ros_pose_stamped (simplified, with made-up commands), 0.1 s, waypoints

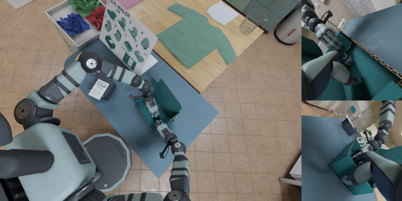R 484 -122 902, 13 25 -96, 6 96 26, 40, tips 13 14 104, 18 66 105, 4 67 106, -10 65 102. L 510 -2 875, 1 0 -100, 11 99 1, 48, tips 12 -9 105, 18 -70 105, 3 -69 105, -11 -70 102. Base. Camera 310 -179 1814, 25 23 -94, 79 -61 6
right_pose: {position: {x: 0.4836, y: -0.1222, z: 0.9022}, orientation: {x: 0.036, y: 0.989, z: 0.130, w: 0.059}}
right_gripper: {position: 0.0400}
right_thumb: {thumb_x: 0.0129, thumb_y: 0.0139, thumb_z: 0.1044}
right_index: {index_x: 0.0176, index_y: 0.0660, index_z: 0.1053}
right_middle: {middle_x: 0.0036, middle_y: 0.0670, middle_z: 0.1057}
right_ring: {ring_x: -0.0101, ring_y: 0.0646, ring_z: 0.1023}
left_pose: {position: {x: 0.5103, y: -0.0022, z: 0.8749}, orientation: {x: 0.057, y: 0.998, z: 0.002, w: 0.006}}
left_gripper: {position: 0.0481}
left_thumb: {thumb_x: 0.0123, thumb_y: -0.0090, thumb_z: 0.1050}
left_index: {index_x: 0.0176, index_y: -0.0701, index_z: 0.1052}
left_middle: {middle_x: 0.0028, middle_y: -0.0693, middle_z: 0.1050}
left_ring: {ring_x: -0.0106, ring_y: -0.0702, ring_z: 0.1022}
base: {forward: 0.0000, left: 0.0000, turn_left: 0.000}

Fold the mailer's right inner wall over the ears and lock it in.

right_pose: {position: {x: 0.4888, y: -0.1271, z: 0.8870}, orientation: {x: 0.032, y: 0.990, z: 0.081, w: 0.115}}
right_gripper: {position: 0.0370}
right_thumb: {thumb_x: 0.0129, thumb_y: 0.0190, thumb_z: 0.1044}
right_index: {index_x: 0.0182, index_y: 0.0677, index_z: 0.1053}
right_middle: {middle_x: 0.0036, middle_y: 0.0678, middle_z: 0.1050}
right_ring: {ring_x: -0.0111, ring_y: 0.0638, ring_z: 0.1023}
left_pose: {position: {x: 0.5095, y: 0.0030, z: 0.8625}, orientation: {x: 0.055, y: 0.998, z: 0.011, w: 0.004}}
left_gripper: {position: 0.0484}
left_thumb: {thumb_x: 0.0127, thumb_y: -0.0096, thumb_z: 0.1044}
left_index: {index_x: 0.0169, index_y: -0.0673, index_z: 0.1052}
left_middle: {middle_x: 0.0038, middle_y: -0.0713, middle_z: 0.1071}
left_ring: {ring_x: -0.0098, ring_y: -0.0703, ring_z: 0.1022}
base: {forward: 0.0000, left: 0.0003, turn_left: 0.001}
